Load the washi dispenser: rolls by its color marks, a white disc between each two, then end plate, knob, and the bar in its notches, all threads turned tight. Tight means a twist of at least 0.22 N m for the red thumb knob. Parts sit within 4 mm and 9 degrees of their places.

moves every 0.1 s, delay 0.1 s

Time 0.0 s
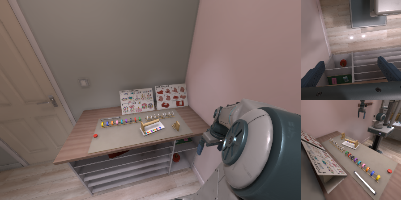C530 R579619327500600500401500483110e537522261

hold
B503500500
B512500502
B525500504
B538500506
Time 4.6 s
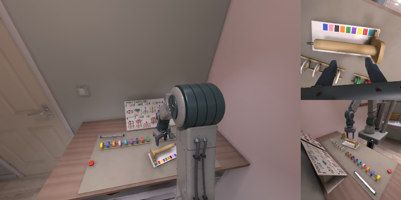C530 R519646361500600500420500440059e527527297

R451513515500475501500
R451514516500476501500
R451514516500476500500
R450513516501476500500
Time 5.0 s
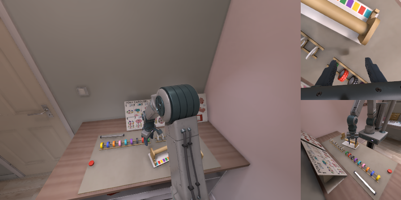C530 R498652368500600499446500416059e520532307

R451513516501476501500
R451513516500475501500
R451514516500475500500
R451514516500476500500
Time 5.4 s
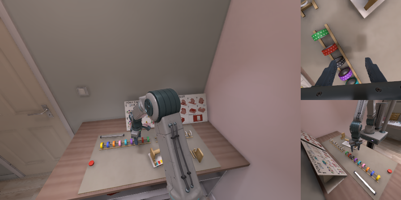C530 R477657376500600500480500402059e511540318

R454512514500478500500
R460510513501480501500
R472508509501486501500
R488504504
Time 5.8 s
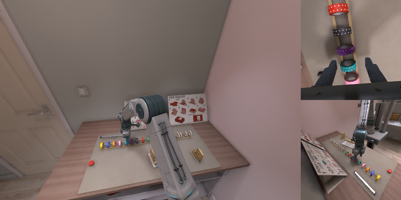C530 R459662382500600500511500401059e503549326

R498500501500499500500
hold
hold
R495512501
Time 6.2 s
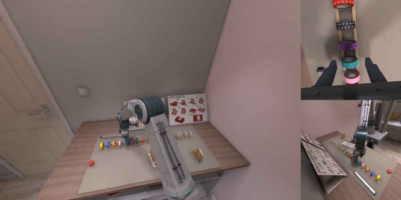C530 R457663382500600500514500401059e501551328

R492523503500499500500
R493527502
R497523501
R499513500
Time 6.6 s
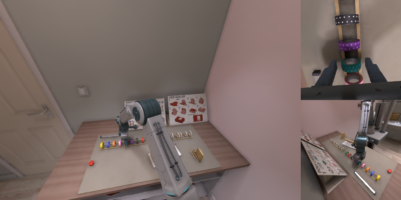C530 R455671383501600500515500401059e499556331

R500506500
hold
hold
R500499500500500501483
